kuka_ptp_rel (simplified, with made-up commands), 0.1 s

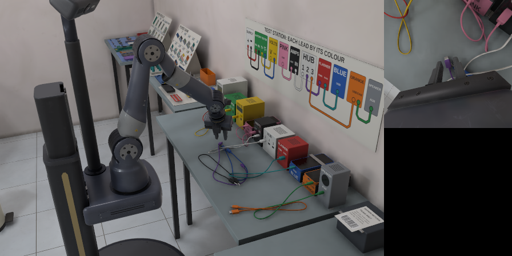R joints -2 24 105 31 39 -74, 481 85 847, 25 33 -91, 80 -60 0, 28. Torso joints 385. Base. Camera -89 -1303 1638, 27 85 -45, 95 -32 -4

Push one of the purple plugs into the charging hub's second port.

PTP_REL {A1 -0.01, A2 1.02, A3 0.30, A4 0.95, A5 -0.88, A6 -1.66}
